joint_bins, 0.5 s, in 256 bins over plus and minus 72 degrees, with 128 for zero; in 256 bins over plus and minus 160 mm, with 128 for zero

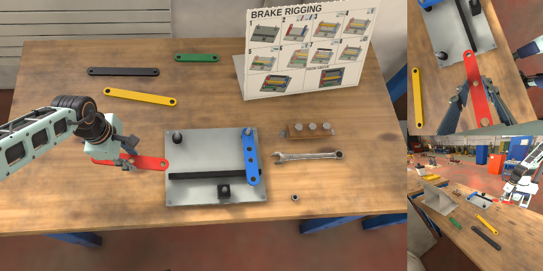R joints -27 32 -46 110 12 47 -99, 463 -146 960, -5 -24 -97, -97 25 -1, 35. Torso joints 363. Base. Camera 132 -231 1812, 38 -14 -91, -23 -97 5

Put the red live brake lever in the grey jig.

135 138 123 115 135 143 152 48 127 128 128 128
